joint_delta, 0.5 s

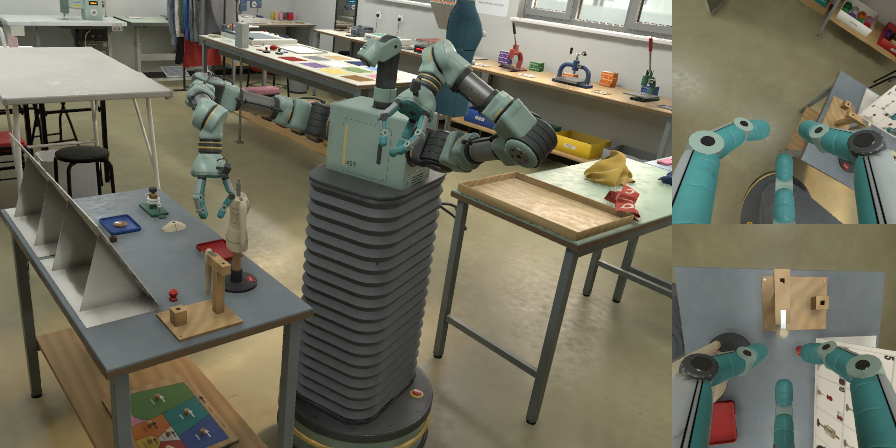R joints 109 36 -104 92 -102 84 -102, 577 -153 257, 20 20 -96, 67 -74 -1, 36, tips 0 -26 147, 23 13 147, -23 13 146. L joints 121 57 -65 122 -131 131 -27, 430 270 499, 64 -6 -77, 52 -70 49, 32, tips 0 24 146, 21 -12 146, -21 -12 146. Torso joints 338. Base. Camera 1666 941 882, -77 -50 -38, -57 82 8

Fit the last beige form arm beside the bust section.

R464500495508479466524501t500500500i500500500m500500500 L500500500500500500500501t500501500i500501500m501500500 B500500500
